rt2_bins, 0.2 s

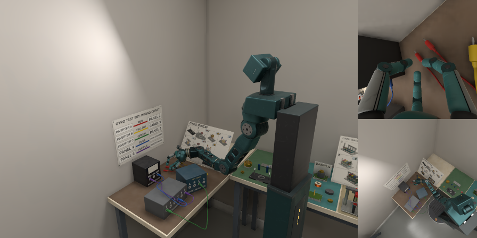R 662 95 47, 50 52 -69, -55 -43 -72, 26, tips 0 -21 153, 18 11 153, -19 11 152. Base. Camera -456 961 867, 72 -62 -31, -67 -75 -4

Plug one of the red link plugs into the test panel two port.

0 128 129 127 129 129 129 210 128 128 128 128 128 128 128 128 128 128 128 128
